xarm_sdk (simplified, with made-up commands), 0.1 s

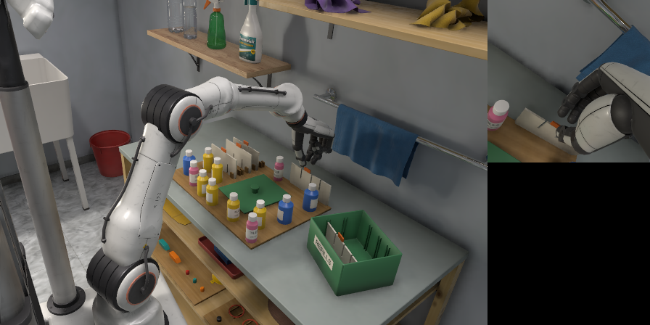R 732 254 139, 8 1 -100, 99 15 8, 13, tips 21 49 176, 34 84 178, 9 84 177, -14 57 94, -30 55 84. Base. Camera -40 -658 787, 44 75 -50, 88 -48 4
arm.set_servo_cartesian([732.0, 254.4, 139.4, 175.5, 0.1, 98.6])
arm.set_gripper_position(81)
arm.move_thumb(21.3, 49.5, 176.3)
arm.move_index(33.8, 84.0, 177.8)
arm.move_middle(9.0, 83.6, 177.3)
arm.move_ring(-14.4, 56.7, 93.8)
arm.move_little(-30.2, 55.3, 84.5)
base.move(0.0, 0.0, 0.0)

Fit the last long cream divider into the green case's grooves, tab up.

arm.set_servo_cartesian([734.0, 254.8, 133.4, 175.6, 0.1, 98.7])
arm.move_thumb(20.9, 49.5, 176.3)
arm.move_middle(9.0, 83.7, 177.3)
arm.move_ring(-14.4, 56.7, 93.6)
arm.move_little(-29.8, 55.3, 84.4)
base.move(0.1, -0.2, 0.0)
